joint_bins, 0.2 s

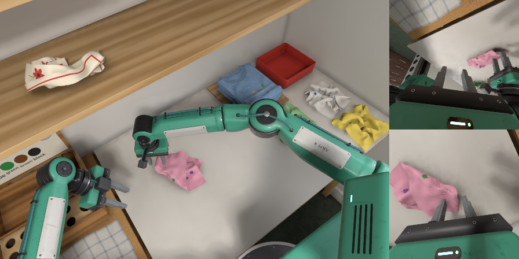R joints 99 -17 -111 44 114 -81 87, 658 188 49, -1 0 -100, 49 87 0, 39. L joints 110 64 -102 93 135 -96 -90, 527 343 181, -32 -50 -81, 84 -54 0, 38. Torso joints 474. Base. Camera 134 279 938, 52 -26 -81, -53 -84 -7

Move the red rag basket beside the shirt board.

134 129 134 127 129 121 128 95 128 128 128 128 128 128 128 89 128 128 128 128
